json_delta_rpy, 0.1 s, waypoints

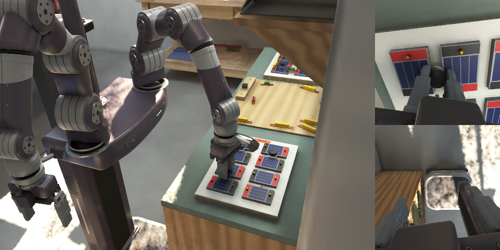R 101 -423 158, 0 1 -100, -99 -17 0, 94. L 418 -17 52, 0 0 -100, 31 95 0, 24. Base. Camera 680 -792 782, -37 75 -56, 91 40 -7

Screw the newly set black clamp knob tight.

{"right": {"position": {"x": 0.3, "y": 0.0, "z": 0.0}, "rotation": {"roll": -0.2, "pitch": 0.1, "yaw": 0.8}}, "left": {"position": {"x": 0.8, "y": 0.0, "z": 0.1}, "rotation": {"roll": 0.0, "pitch": -0.3, "yaw": 1.1}, "grip": 0.36}, "base": {"forward": 0.0, "left": -1.0, "turn_left": 0.0}}
